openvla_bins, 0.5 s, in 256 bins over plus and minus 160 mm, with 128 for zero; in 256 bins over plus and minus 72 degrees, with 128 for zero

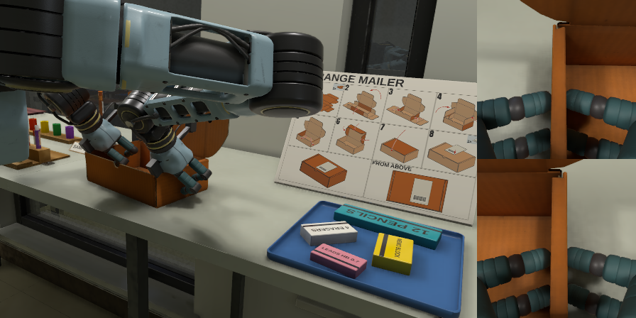R -107 63 843, 28 69 67, 81 21 -55, 8, tips 19 -11 106, 19 13 107, -19 13 107, -19 -10 105. L -283 11 970, 33 64 69, 80 20 -57, 6, tips 19 12 106, 19 -10 102, -19 -10 102, -19 11 102. Base. Camera 1174, 5 -96 -27

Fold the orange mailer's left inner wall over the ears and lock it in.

128 128 128 128 128 128 11 128 128 128 128 127 127 128 128 128 128 128 128 127 132 130 131 127 128 10 128 128 128 128 128 128 128 128 128 128 128 128 128 128 128
